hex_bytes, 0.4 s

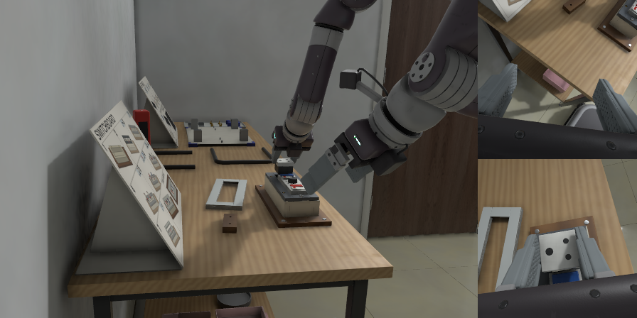R 131 284 1136, -12 70 70, 99 2 15, 44. L 152 189 635, -41 72 55, 80 -1 60, 94. Base. Camera 398, 1 25 97, 100 -2 0

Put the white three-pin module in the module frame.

7A680485A800800800A87800800800800800800006800800800
